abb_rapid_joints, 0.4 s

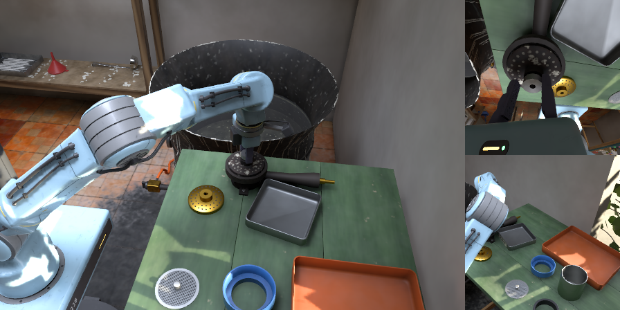R joints 1 46 55 82 -63 86 -170, 558 278 94, 0 0 -100, 37 -93 1, 38. Torso joints 476. Camera 613 -446 759, -10 73 -67, 99 13 0
MoveAbsJ [1.2,45.5,55.0,81.9,-63.2,85.9,-169.5], vmax, fine, tool0;
g_MoveTo 38.2;
Set_torso [476.4];

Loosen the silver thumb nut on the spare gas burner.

MoveAbsJ [0.5,43.1,51.8,83.7,-59.2,83.5,-146.9], vmax, fine, tool0;
